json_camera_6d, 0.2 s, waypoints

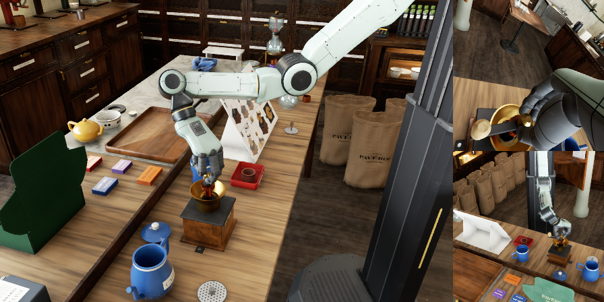R -53 63 1057, 0 86 51, 64 40 -66, 19, tips 19 35 148, 31 73 151, 8 75 150, -13 49 80. Base. Camera 817, 0 -86 -52
{"arm": {"position": [-0.053, 0.063, 1.057], "rotation": [0.768, -0.326, 0.551, 0.640, 0.397, -0.658], "gripper": 0.019, "thumb": [0.019, 0.035, 0.148], "index": [0.031, 0.073, 0.151], "middle": [0.008, 0.075, 0.150], "ring": [-0.013, 0.049, 0.080]}, "base": [0.000, 0.000, 0.000]}

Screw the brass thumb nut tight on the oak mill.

{"arm": {"position": [-0.054, 0.064, 1.057], "rotation": [0.904, -0.216, 0.369, 0.427, 0.467, -0.774], "gripper": 0.002, "thumb": [0.020, 0.052, 0.144], "index": [0.029, 0.065, 0.148], "middle": [0.008, 0.066, 0.147], "ring": [-0.013, 0.049, 0.076]}, "base": [0.000, 0.000, 0.001]}
